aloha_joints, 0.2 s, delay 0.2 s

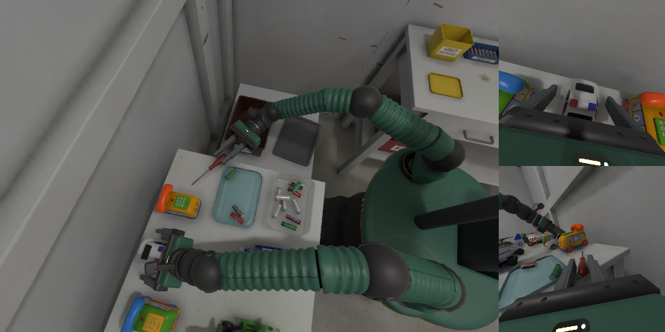R joints 5 68 8 62 97 66 48, 728 37 22, 40 91 -6, 92 -40 0, 27. L joints 10 48 -14 63 31 29 153, 772 391 50, 68 12 -72, 17 -99 0, 110. Torso joints 376. Base. Camera 549 323 734, 10 -38 -92, -93 -36 5
[0.167, 0.830, -0.247, 1.098, 0.533, 0.502, 2.675, 1.00, 0.080, 1.181, 0.135, 1.089, 1.685, 1.160, 0.832, 0.25, 0.376, 0.000, 0.000, 0.000]

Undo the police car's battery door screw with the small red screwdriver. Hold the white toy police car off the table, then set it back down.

[0.178, 0.868, -0.226, 1.101, 0.550, 0.458, 2.651, 1.00, 0.067, 1.211, 0.142, 1.060, 1.690, 1.145, 0.827, 0.25, 0.376, 0.000, 0.000, 0.000]
